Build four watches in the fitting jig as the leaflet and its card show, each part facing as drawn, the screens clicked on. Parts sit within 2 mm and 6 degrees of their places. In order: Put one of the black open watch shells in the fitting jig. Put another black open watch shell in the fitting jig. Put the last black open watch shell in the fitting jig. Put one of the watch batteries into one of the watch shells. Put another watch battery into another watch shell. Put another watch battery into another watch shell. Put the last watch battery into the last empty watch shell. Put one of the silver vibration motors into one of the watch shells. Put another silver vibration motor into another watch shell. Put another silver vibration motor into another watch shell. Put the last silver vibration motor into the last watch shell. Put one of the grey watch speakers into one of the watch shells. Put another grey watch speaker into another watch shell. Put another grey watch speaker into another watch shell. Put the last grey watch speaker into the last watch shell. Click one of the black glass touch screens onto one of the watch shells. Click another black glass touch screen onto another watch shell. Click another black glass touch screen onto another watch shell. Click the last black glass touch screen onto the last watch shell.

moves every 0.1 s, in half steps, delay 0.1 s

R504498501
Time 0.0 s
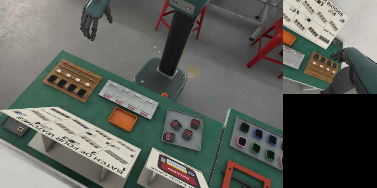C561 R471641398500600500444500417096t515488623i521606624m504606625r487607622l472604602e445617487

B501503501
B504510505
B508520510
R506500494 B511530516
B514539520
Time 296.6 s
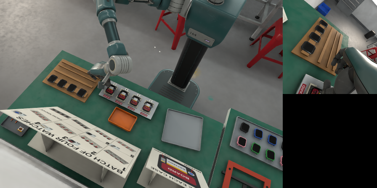C561 R465697372500600501413500550024t517520608i516575608m506543574r491540566l479539559e474627436

R398498517499496502500
R398498517e495504524
R398498517499498502500e496506513
R397498516499498502500e497508510
R403502516
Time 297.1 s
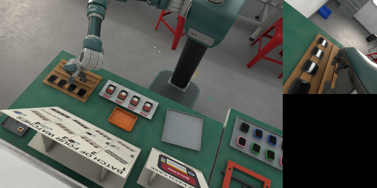C561 R437697376500600501412500548026t516518607i516575608m506543574r491540566l479539559e472629443

R412504514499496502500
R427508513
R442514511497498501500
R458516506499498502500
R472514504499496502500
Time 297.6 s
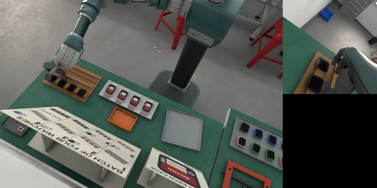C561 R416700380501600500411501546026t516518607i516575608m506543574r491540566l479539559e472632443

R485510502
R495502503
hold
hold
hold
hold
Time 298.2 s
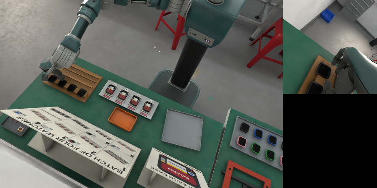C561 R412701380500600500411500545026t516518607i516575608m506543574r491540566l479539559e472634442

hold
R504498499
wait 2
R502498501
hold
R497506497
R491512495
R491514495
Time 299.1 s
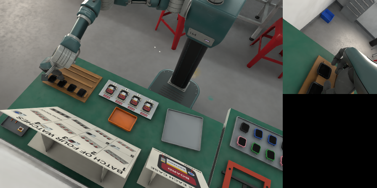C561 R412702379500600500411500545026t516518607i516575608m506543574r491540566l479539559e472635441

R495512496
R501510498
R502506501
R502502501
Ri500501500
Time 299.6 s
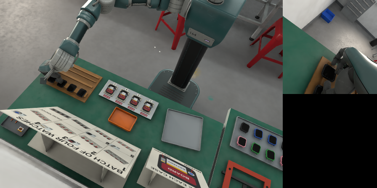C561 R410705378500600500411500545026t516518607i516575607m506543574r491540566l479539559e472637439

R504502501
Rt500503500i500498500
Rt501505500i501496501
hold
Ri501496501
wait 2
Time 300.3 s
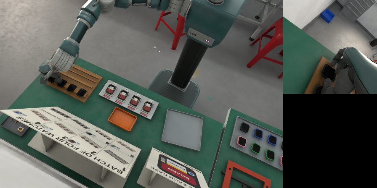C561 R410705379499600500411500545019t517523606i517571607m506543574r491540566l479539559e472637439

Rt500498500
Rt500501499i500497499m500500498r499500499l500500499
Rt500503499i500496499m501500497r499500497l500500497
Rm501500497
Rm500500497r500500497
R504500501m500500497r500500497l501501498
Rm500500497l501501498
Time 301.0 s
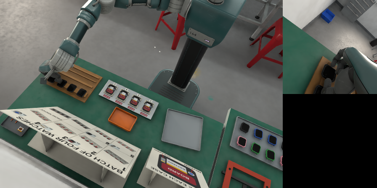C561 R410705378500600500411500545019t517523606i517570607m507543571r490540563l479539556e472637439

Rm500500497r500500497l500501498
hold
Rm500501497r500501498l500501498
hold
hold
